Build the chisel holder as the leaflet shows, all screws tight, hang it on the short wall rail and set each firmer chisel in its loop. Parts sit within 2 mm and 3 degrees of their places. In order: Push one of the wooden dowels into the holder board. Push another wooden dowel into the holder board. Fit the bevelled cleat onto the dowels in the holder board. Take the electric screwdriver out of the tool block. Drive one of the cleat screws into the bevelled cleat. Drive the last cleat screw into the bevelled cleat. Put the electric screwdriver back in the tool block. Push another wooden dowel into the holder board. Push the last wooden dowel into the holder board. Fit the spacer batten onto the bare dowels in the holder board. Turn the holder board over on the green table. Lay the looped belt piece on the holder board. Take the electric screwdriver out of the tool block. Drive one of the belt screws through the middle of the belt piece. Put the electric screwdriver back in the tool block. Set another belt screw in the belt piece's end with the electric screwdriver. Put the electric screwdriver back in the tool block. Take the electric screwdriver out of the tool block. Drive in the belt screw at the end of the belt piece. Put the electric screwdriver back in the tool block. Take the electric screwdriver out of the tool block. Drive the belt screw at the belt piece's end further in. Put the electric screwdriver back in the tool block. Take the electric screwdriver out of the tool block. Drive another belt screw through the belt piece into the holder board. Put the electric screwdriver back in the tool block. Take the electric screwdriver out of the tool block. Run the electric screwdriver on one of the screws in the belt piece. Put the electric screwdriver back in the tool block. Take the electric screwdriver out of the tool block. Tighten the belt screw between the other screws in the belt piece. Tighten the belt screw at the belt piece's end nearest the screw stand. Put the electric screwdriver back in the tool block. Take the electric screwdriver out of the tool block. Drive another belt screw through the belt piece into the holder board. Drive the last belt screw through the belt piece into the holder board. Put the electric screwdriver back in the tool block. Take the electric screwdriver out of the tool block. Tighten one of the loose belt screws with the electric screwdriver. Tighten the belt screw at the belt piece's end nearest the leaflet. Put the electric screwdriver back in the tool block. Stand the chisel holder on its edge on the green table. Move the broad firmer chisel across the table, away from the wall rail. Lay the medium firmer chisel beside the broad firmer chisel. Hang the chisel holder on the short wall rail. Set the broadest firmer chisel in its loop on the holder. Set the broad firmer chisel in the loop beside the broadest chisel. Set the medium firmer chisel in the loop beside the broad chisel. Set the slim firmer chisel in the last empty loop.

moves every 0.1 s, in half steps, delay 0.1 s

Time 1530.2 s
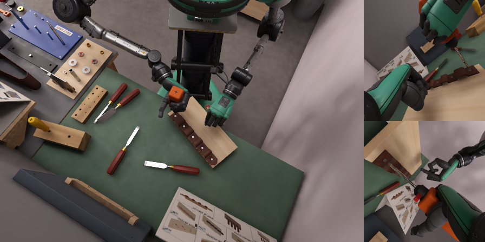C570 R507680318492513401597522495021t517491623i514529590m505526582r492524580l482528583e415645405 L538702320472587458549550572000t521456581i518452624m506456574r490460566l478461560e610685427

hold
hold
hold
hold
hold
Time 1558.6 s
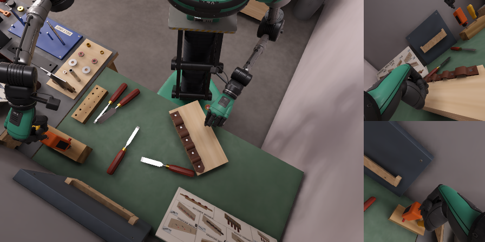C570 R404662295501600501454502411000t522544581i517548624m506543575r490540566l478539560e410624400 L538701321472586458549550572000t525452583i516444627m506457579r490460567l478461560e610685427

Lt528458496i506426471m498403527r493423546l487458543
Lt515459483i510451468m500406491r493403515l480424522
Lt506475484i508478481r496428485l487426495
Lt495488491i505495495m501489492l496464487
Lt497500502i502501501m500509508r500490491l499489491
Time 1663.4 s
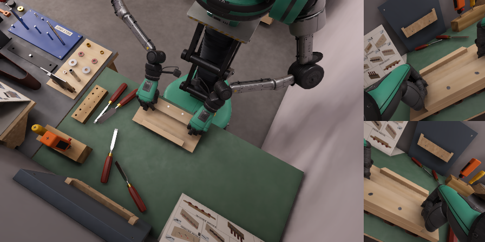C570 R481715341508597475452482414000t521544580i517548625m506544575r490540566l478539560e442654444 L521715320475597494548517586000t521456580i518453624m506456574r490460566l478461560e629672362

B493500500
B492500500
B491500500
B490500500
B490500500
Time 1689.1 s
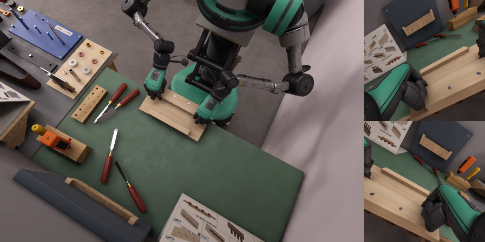C570 R489715354508597476452483414000t521544580i517548625m506544575r490540566l478539560e456694460 L528715332475597495548517586000t521456580i518453624m506456574r490460566l478461560e635695364

hold
R497498495 L497498495
R494494490 L492494490
R496478491 L494476490
R497460495e491484486 L499458496
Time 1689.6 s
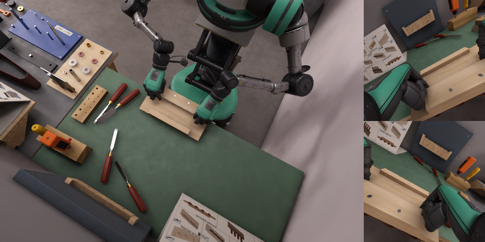C570 R488714353508597476452483414000t521544580i517548624m506543575r490540566l478539560e456694460 L527714331475597495548517586000t521456580i518454624m506456574r490460566l478461560e634695364

R500448500 L500448498
R500450502 L502450500
R502468500 L500468502
hold
hold
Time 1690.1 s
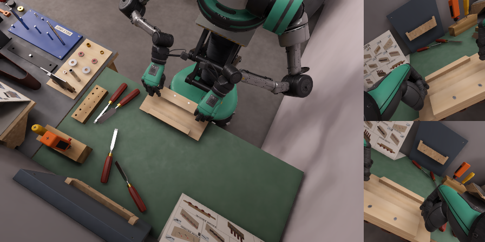C570 R488704353508597476452483414000t521544580i517548624m506543575r490540566l478539560e454690456 L527704331475597495548517586000t521456580i518454624m506456574r490460566l478461560e632693361

hold
hold
R498492501486500507500 L504490499486500507500
R495484505474500515500 L507482497472500514500
R496478509467500517500 L508478502467500517500
R496476507467500519500 L508478502467500519500
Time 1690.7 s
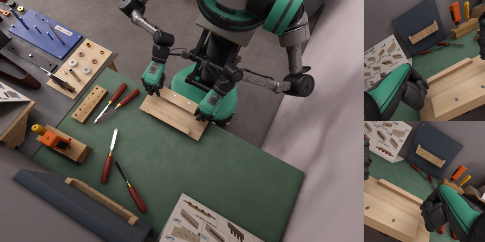C570 R487703353504595468453473416000t521544580i517548624m506543575r490540566l478539560e454691459 L528702330470594486547527584000t521456580i518454624m506456574r490460566l478461560e635693362

R495478505467500519500 L508478500467498519500e536500521
R495480505467500519500 L506480499467498519500e534500520
R495482505467502517500 L506480499467500517500
R495480505467500517500 L506480499465500517500
R495480505467500519500e503504531 L506480499465500519500
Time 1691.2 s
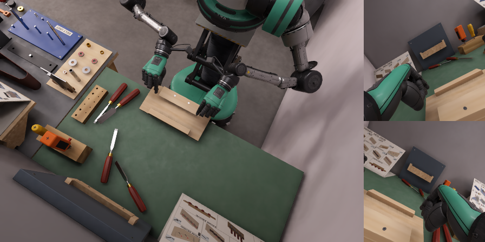C570 R485696354489580442459443429000t521544580i517548624m506543575r490540566l478539560e454692469 L529696329456580459539558572000t521456580i518454624m506456574r490460566l478461560e643693367

R495480505467500519500e506506528 L506482499467500519500
R493482503467502519500e509510525 L507482497467500519500
R493484504467502519500 L507484497467498517500
R499498514467500517500 L513498507467498517500
R505514524467500517500 L518514519467498519500
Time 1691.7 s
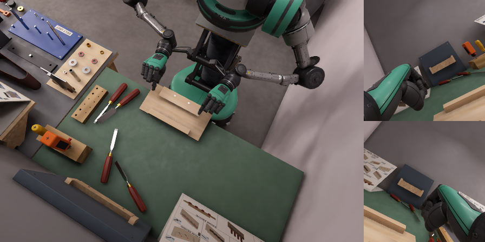C570 R483690354476557421471418450000t521544580i517548624m506543575r490540566l478539560e456694476 L531690328445556438528582550000t521456580i518454624m506456574r490460566l478461560e649696375

R510522529467502517500 L521524523467500519500
R509522531467502519500 L521524523467500517500e513508534
R510522529467500519500 L519524523467500517500e508504520
R508524528467500519500 L519524523467500517500
R508524528467500517500 L517524522467500519500
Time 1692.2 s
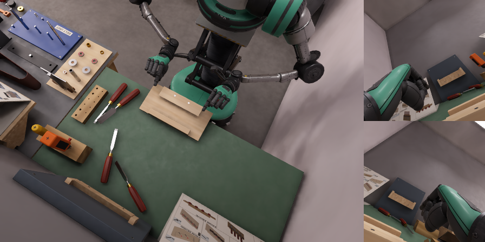C570 R485694361469528409486404476000t521544580i517548624m506543575r490540566l478539560e461697484 L536694333439527426513596524000t521456580i518454624m506456574r490460566l478461560e653699384

R508522528467500517500 L518522521467498519500
R508522528467500519500 L518520521467498519500
R508522528469500518500 L518522521469500518500
R510526529476500513500 L519528523476500513500
R514532528484502509500 L518534527484500509500
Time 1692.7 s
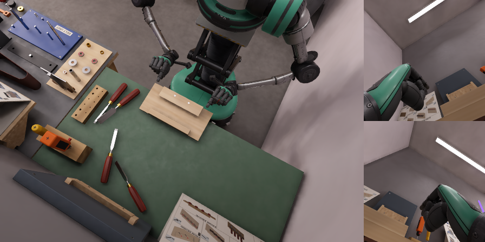C570 R487699369468496406502400504000t521544580i517548624m506543575r490540566l478539560e464700484 L540699339437495423497600496000t521456580i518454624m506456574r490460566l478461560e650702386

R516538528488502506500 L518536529488500506500
R516538528490500506500 L516538528490500506500
R516538528490500506500 L516538528490500506500
R514538528488500506500 L514538528490498506500
R509542516488500506500 L509540516488498506500
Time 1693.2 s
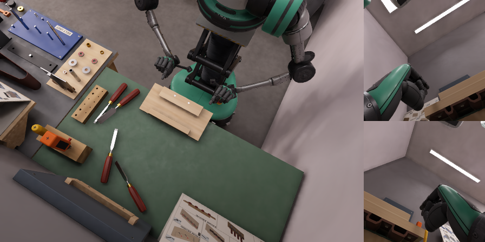C570 R491708376468483407509402515000t521544580i517548624m506543575r490540566l478539560e468704484 L545708346437482424491598484000t521456580i518454624m506456574r490460566l478461560e648705389

R503544505486500507500 L501544504486500507500
R499544498484502509500 L499544496486500509500
R499544498486502509500 L499544496486500509500
R500544498486500509500 L499544498486500509500
R500542498486500507500 L498542500486500507500
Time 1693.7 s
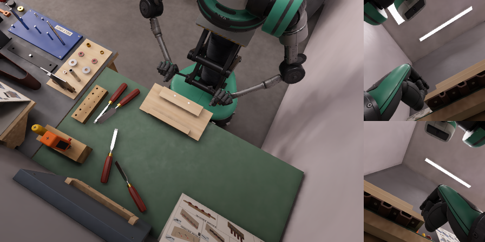C570 R492719378469469410515405528000t521544580i517548624m506543575r490540566l478539560e474710477 L546719348440468427484595472000t521456580i518454624m506456574r490460566l478461560e639711390

R497532493491500504500 L497532495491500504500
R494520490 L494520488
R493514488 L493514488
R494512488 L492512490
R496508493 L496508493
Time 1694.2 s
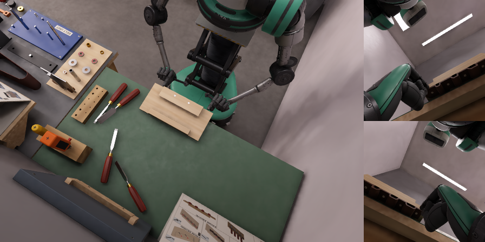C570 R492726377471461413519408534000t521544580i517548624m506543575r490540566l478539560e479713470 L545726347441461429481592466000t521456580i518454624m506456574r490460566l478461560e630714389

R499502498
hold
hold
hold
R493500488 L494500488
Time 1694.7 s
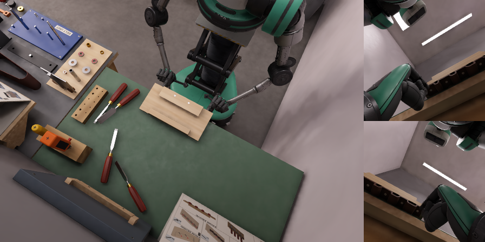C570 R491727376471462412519408534000t521544580i517548624m506543575r490540566l478539560e480714469 L544727346441461429481592466000t521456580i518454624m506456574r490460566l478461560e629715389

R487498476 L489500477
R484498470 L484498472
R486498472 L484498472
R487498475 L487498475
R488496479 L490496479
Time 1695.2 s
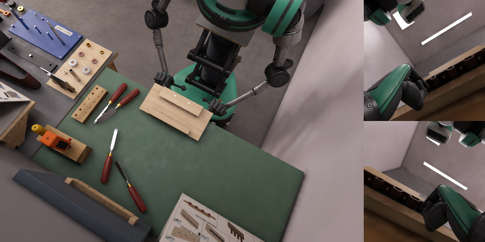C570 R488727370471461413519408534000t521544580i517548624m506543575r490540566l478539560e480714464 L541727340441461429481592466000t521456580i518454624m506456574r490460566l478461560e625715387

R493498488 L494496488
R497494495 L497494495
R498488500502500500500 L499488498
R498480500502500499500 L499480498502500499500
R499478498505500497500 L499476498505500497500
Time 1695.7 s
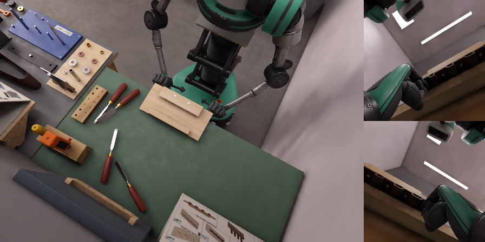C570 R486725367471462412519408533000t521544580i517547624m506543575r490540566l478539560e479713463 L540725337441462429481592466000t521456580i518454624m506456574r490460566l478461560e624714386

R499474498505500497500 L498474500505500497500
R499468498507500497500 L499468498507500497500
R497464495509500496500 L497464495509500496500
R496462491512500493500 L498460491512500493500
R494462488514500491500 L496460489514500493500e538488503
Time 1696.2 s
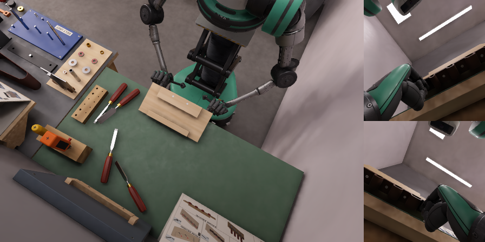C570 R486718366469470410515405527000t521544580i517547624m506543575r490540566l478539560e474711468 L539718336440469427485595473000t521456580i518454624m506456574r490460566l478461560e631712385

R493460486514500491500 L495460487514500493500
R491462486514500493500 L491462486514500491500
R491464484514500493500 L490462483516500491500
R490466481516500491500 L490464481516500491500
R488466479516498491500 L488466479514500493500
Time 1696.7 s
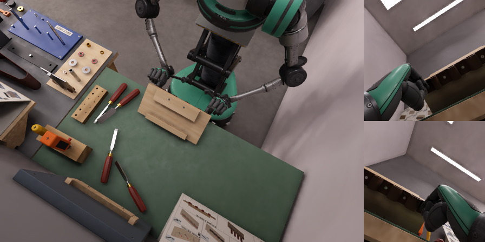C570 R483709362467485407508401514000t521544580i517547624m506543575r490540566l478539560e469707474 L537709332438485423492599487000t521456580i518454624m506456574r490460566l478461560e640708384

R487466478514498491500 L487468476514500493500
R485468476514500491500 L487470475516500491500
R485472474514500491500 L487472475516500491500
R485476474514500493500 L485476474514500493500
R485480476512500494500 L485478474512500493500
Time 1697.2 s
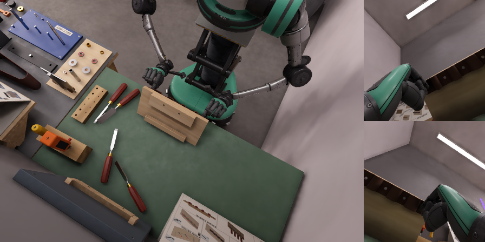C570 R480702355467500406499400500000t521544580i517547624m506543575r490540566l478539560e465703476 L534702326437500422500600500000t521456580i518453624m506456574r490460566l478461560e643706383

R485482476510500494500 L485482476510500494500
R485486476510500494500 L487486476510500494500
R487488478509500496500 L488490479510500494500
R488490481507500496500 L490490479509500496500
R490492481507500496500 L490492481507500497500
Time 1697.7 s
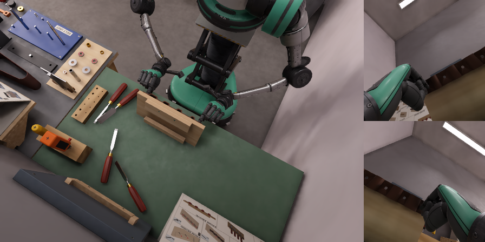C570 R476698349467511406495401491000t521544580i517547624m506543575r490540566l478539560e463702475 L530698319437511423505599509000t521456580i518453624m506456574r490460566l478461560e642705381

R490492483505500497500 L490492483505500497500
R491494486504500499500 L491494486505500497500
R493496486504500499500 L493496486
R493498488503500497500 L494496488502500499500
R494498488503500497500 L494498488502500499500
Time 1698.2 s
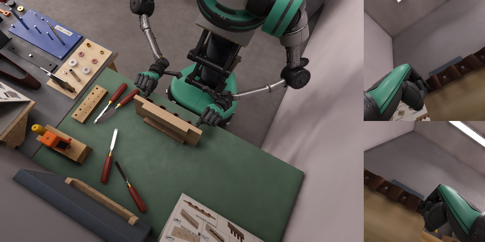C570 R474697345468516407492401486000t521544580i517547624m506543575r490540566l478539560e463702473 L528697315438515423507599513000t521456580i518453624m506456574r490460566l478461560e640705380

L496498493502500499500
R499498498
hold
hold
hold
R500500498 L499500498
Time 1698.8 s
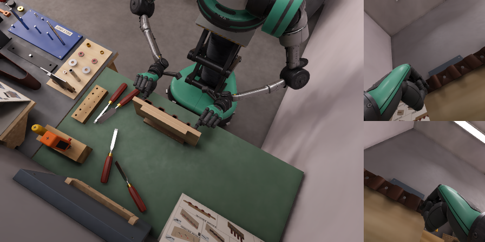C570 R473697344468517407491402485000t521544580i517547624m506543575r490540566l478539560e463702472 L527697314438516424508599515000t521456580i518453624m506456574r490460566l478461560e640706379

R499500498 L497500495
R497500495 L497500493
L497500495
R499500496 L497500495
R499500498 L497500495
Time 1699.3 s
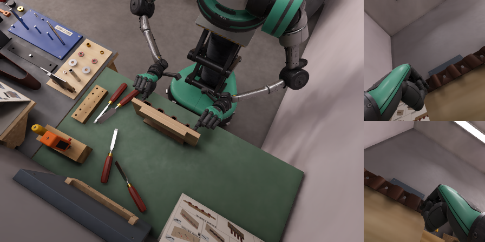C570 R473697343468517407491401485000t521544580i517548624m506543575r490540566l478539560e463702471 L526697313438516424508599515000t521456580i518454624m506456574r490460566l478461560e639706379

R499498498
hold
L500498500
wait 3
R501500502 L501500502
R503500507 L503500507
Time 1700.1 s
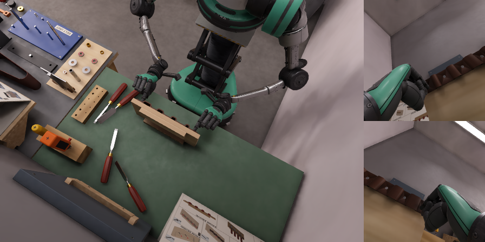C570 R472697342468517407491402485000t521544580i517548624m506543575r490540566l478539560e463702471 L526697312438516424508599515000t521456580i518454624m506456574r490460566l478461560e638706378

R504500509 L504500509
R504498507 L504498507
L503498505
hold
R500500500
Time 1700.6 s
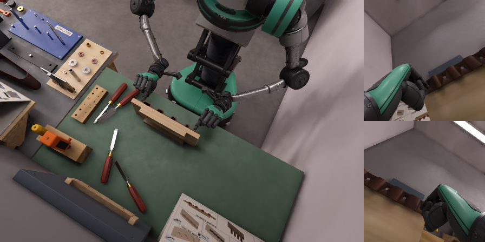C570 R473697344468517407491402485000t521544580i517548624m506543575r490540566l478539560e463702472 L527697314438516424508599515000t521456580i518454624m506456574r490460566l478461560e639706379

L500500500
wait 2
R507500512 L507500512
R513500522500500502500 L511500523
R524500514493502504500 L498498526493502504500
R530498497484502509500 L480498524484504509500
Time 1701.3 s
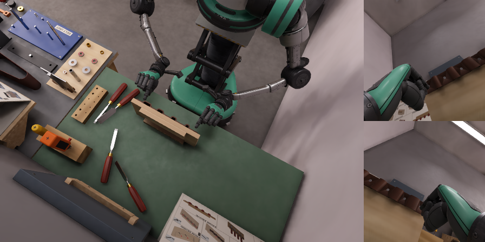C570 R475697346468516407492401486000t521544580i517548624m506543575r490540566l478539560e463702474 L528697317438516424508599514000t521456580i518454624m506456574r490460566l478461560e641705380

R535500483479500512500 L469500519479506512500
R533500483481500512500 L470502516481506512500
R523500491488500507500 L481500512488504507500
hold
L500498502
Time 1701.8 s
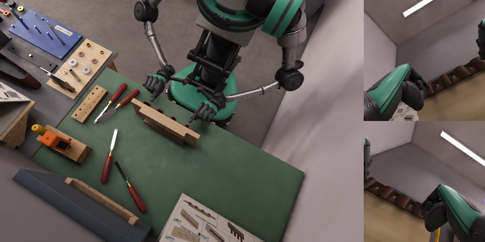C570 R482696343466500406500400500000t521544580i517548624m506543575r490540566l478539560e468706467 L522696321434500425500600500000t521456580i518454624m506456574r490460566l478461560e634708378

R500500500
hold
R502500500 L502500500
R503498505 L503498505 B502500500
R504498509 L504498509 B504500500
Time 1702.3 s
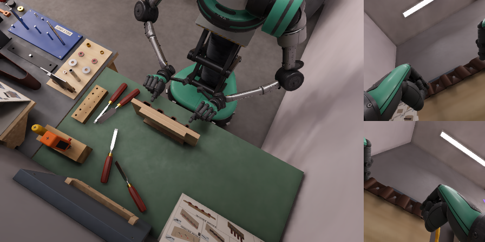C570 R482696344466500406500400500000t521544580i517548624m506543575r490540566l478539560e468706467 L522696321434500425500600500000t521456580i518454624m506456574r490460566l478461560e634708378

R504500509 L506500510 B506500500
R506502512 L508502510 B507500500
R509500514 L509500514 B509500500
R512498519 L510500519 B510500500
R512500521 L510500521 B512500500
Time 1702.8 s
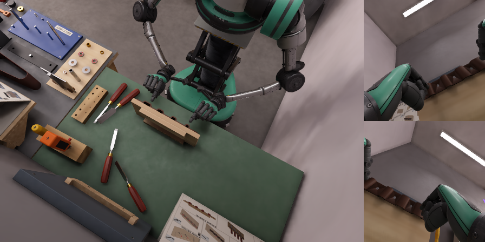C570 R482696344466500406500400500000t521544580i517548624m506543575r490540566l478539560e466706466 L522696321434500425500600500000t521456580i518454624m506456574r490460566l478461560e635707377

R512500521 L511500523 B513500500
R511500523 L513498524 B514500500
R515500526 L515500524 B515500500
R516500528 L514500528 B516500500
R515500526 L514500528 B516500500
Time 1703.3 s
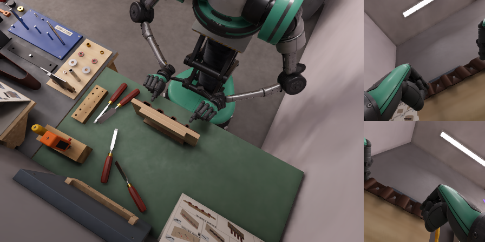C570 R482696344466500406500400500000t521544580i517548624m506543575r490540566l478539560e463706465 L522696321434500425500600500000t521456580i518454624m506456574r490460566l478461560e636707373

R514500528 L516500528 B516500500
R518498531 L516498530 B517500500
R518500531 L516500530 B518500500
R516500528 L516500528 B517500500
R516500528 L516500528 B517500500
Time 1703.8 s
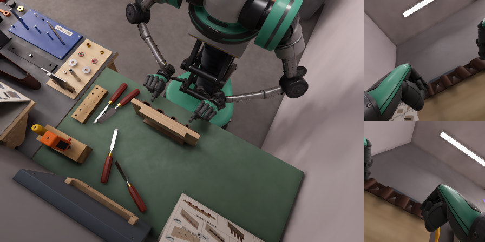C570 R482696344466500406500400500000t521544580i517548624m506543575r490540566l478539560e458705462 L522696321434500425500600500000t521456580i518454624m506456574r490460566l478461560e636705368

R516498528 L516498530 B517500500
R516498528 L516500528 B516500500
R515500526 L515500526 B515500500
R515498526 L515498526 B515500500
R513500524 L513498524 B514500500
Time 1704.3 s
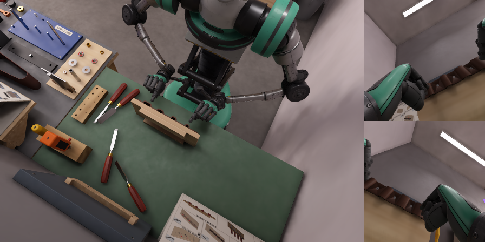C570 R482696344466500406500400500000t521544580i517548624m506543575r490540566l478539560e454704460 L522696321434500425500600500000t521456580i518454624m506456574r490460566l478461560e637704364

R512500521 L512500521 B512500500
R510500519 L510500521 B511500500
R510498519 L510500519 B510500500
R509498514 L507500514 B508500500
R506500512 L506498512 B507500500
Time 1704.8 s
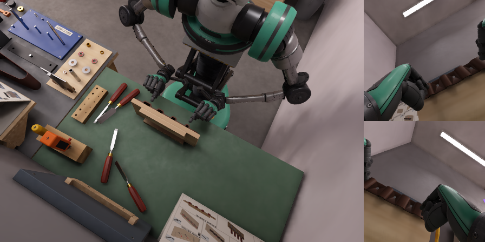C570 R482696344466500406500400500000t521544580i517548624m506543575r490540566l478539560e451703458 L522696321434500425500600500000t521456580i518454624m506456574r490460566l478461560e637702360

R504500509 L506498510 B505500501
R503500507 B504500500
L501500502
R501498502
hold
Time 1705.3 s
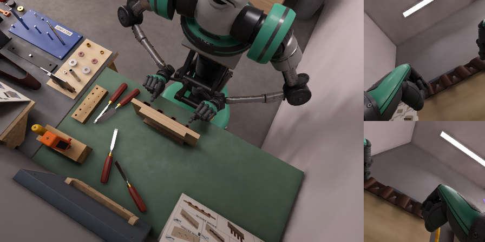C570 R482696343466500406500400500000t521544580i517548624m506543575r490540566l478539560e450703457 L522696320434500425500600500000t521456580i518454624m506456574r490460566l478461560e636702358

hold
hold
hold
Lt500500503i499495502
Lt499503520i497479505
Lt497521539i497461504
